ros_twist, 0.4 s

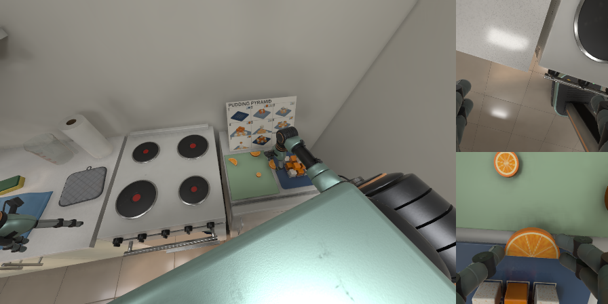R 431 -454 57, 1 0 -100, 99 -14 1, 57, tips 0 -39 146, 12 33 146, -12 38 146. L 419 457 244, 0 0 -100, 0 -100 0, 126, tips 0 75 145, 12 -74 147, -12 -74 147. Base. Head -24 54. Camera 120 -30 790, 54 -24 -81, -41 -91 0

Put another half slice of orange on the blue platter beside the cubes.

right_twist: {linear: {x: -0.060, y: -0.096, z: -0.019}, angular: {x: 0.00, y: 0.00, z: 0.02}}
right_gripper: {position: 0.042}
right_thumb: {thumb_x: 0.000, thumb_y: 0.000, thumb_z: 0.000}
right_index: {index_x: 0.000, index_y: 0.000, index_z: 0.000}
right_middle: {middle_x: 0.000, middle_y: 0.000, middle_z: 0.000}
left_twist: {linear: {x: 0.000, y: -0.001, z: 0.000}, angular: {x: 0.00, y: 0.00, z: 0.00}}
left_gripper: {position: 0.126}
left_thumb: {thumb_x: 0.000, thumb_y: 0.000, thumb_z: 0.000}
left_index: {index_x: 0.000, index_y: 0.000, index_z: 0.000}
left_middle: {middle_x: 0.000, middle_y: 0.000, middle_z: 0.000}
cmd_vel: {linear: {x: 0.000, y: 0.000}, angular: {z: 0.000}}
head: {pan: 0.00, tilt: 0.00}
